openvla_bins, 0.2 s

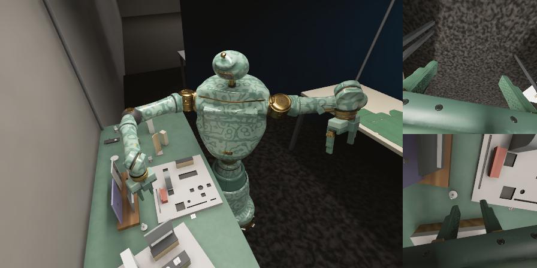R -239 264 859, 4 78 62, 75 -43 50, 36. L 549 45 779, 15 90 41, 91 -29 30, 110. Base. Camera 908, -5 -79 -62

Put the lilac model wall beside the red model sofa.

89 112 128 129 150 145 84 128 128 128 128 128 128 255 128 128 128
